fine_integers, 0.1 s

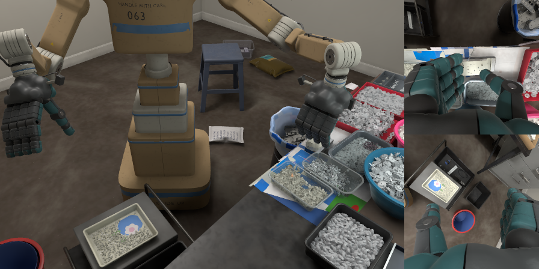R 643 -250 874, 43 22 -88, 89 -26 37, 156, tips 0 -96 181, 43 93 184, 14 93 184, -14 93 184, -43 93 184. L 545 587 808, 0 0 -100, -67 74 1, 39, tips 0 34 180, 43 -31 183, 14 -31 183, -14 -31 183, -43 -31 183. Camera 1357 188 1457, -78 1 -63, 1 100 0
64319,-25050,87381,22993,18426,7430,15640,0,-9589,18060,4273,9296,18363,1424,9296,18363,-1425,9296,18363,-4273,9296,18363,54508,58717,80781,11306,-29288,-75,3918,0,3398,18029,4273,-3100,18307,1424,-3100,18307,-1425,-3100,18307,-4273,-3100,18307

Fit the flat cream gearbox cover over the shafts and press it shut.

64327,-25050,87326,22991,18432,7421,15640,0,-9581,18064,4273,9284,18368,1424,9284,18368,-1425,9284,18368,-4273,9284,18368,54494,58744,81132,11416,-29586,-301,4366,0,3698,18029,4273,-3400,18307,1424,-3400,18307,-1424,-3400,18307,-4273,-3400,18307
